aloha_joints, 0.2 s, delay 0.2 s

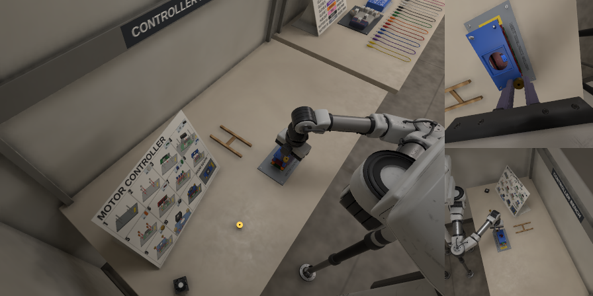R joints 94 80 -96 143 -102 95 137, 510 -107 94, 0 0 -100, -100 -4 0, 21. Torso joints 685. Base. Camera 291 412 900, 42 -38 -83, -64 -77 2
[1.649, 1.391, -1.683, 2.501, -1.772, 1.651, 2.384, 0.19, 0.685, 0.000, 0.000, 0.000]

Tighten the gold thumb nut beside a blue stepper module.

[1.654, 1.352, -1.666, 2.497, -1.781, 1.686, 2.862, 0.00, 0.685, 0.000, 0.000, 0.000]
